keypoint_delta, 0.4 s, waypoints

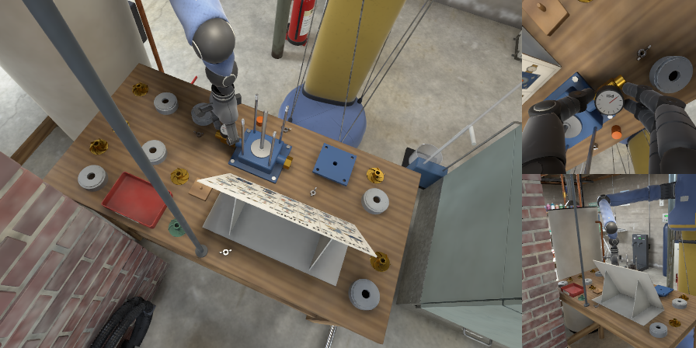R -64 823 523, -1 100 0, -42 0 91, 47, tips 0 -36 177, 15 32 178, -15 36 178. Base. Camera 900, 5 91 42, 100 -6 0

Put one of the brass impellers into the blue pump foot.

R504493502504499497500499505t500499500i500504500m500499500 B500500500
